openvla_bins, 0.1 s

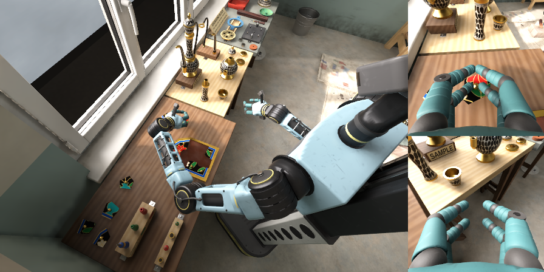R 242 -167 1033, -38 -32 87, 90 -34 27, 23, tips 19 -20 131, 19 20 131, -19 20 131, -19 -20 131. L -106 -100 969, 35 -31 88, 88 44 -19, 0, tips 19 5 131, 19 -8 130, -19 -12 131, -19 12 131. Base. Camera 869, 6 -49 -87

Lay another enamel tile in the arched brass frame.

128 128 128 128 128 128 53 128 128 128 128 128 128 128 128 128 128 128 128 129 133 124 129 121 115 0 128 128 128 128 128 128 128 128 128 128 128 128 128 128 128
